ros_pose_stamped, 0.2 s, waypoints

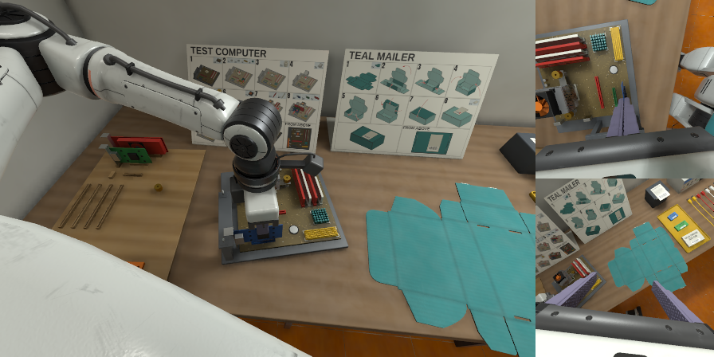R 369 -219 389, 42 3 -91, -34 -92 -19, 128. L 349 134 90, 2 -2 -100, -85 -52 0, 0. Base. Camera 140 30 529, 59 26 -77, 40 -92 0
right_pose: {position: {x: 0.3686, y: -0.2192, z: 0.3892}, orientation: {x: -0.957, y: 0.190, z: -0.210, w: 0.055}}
right_gripper: {position: 0.1280}
left_pose: {position: {x: 0.3489, y: 0.1338, z: 0.0902}, orientation: {x: 0.872, y: -0.490, z: 0.012, w: 0.005}}
left_gripper: {position: 0.0005}
base: {forward: 0.0000, left: 0.0000, turn_left: 0.000}

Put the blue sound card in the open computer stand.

right_pose: {position: {x: 0.3688, y: -0.2189, z: 0.3892}, orientation: {x: -0.957, y: 0.190, z: -0.210, w: 0.055}}
left_pose: {position: {x: 0.3495, y: 0.1326, z: 0.0872}, orientation: {x: 0.872, y: -0.490, z: -0.001, w: 0.001}}
left_gripper: {position: 0.0000}
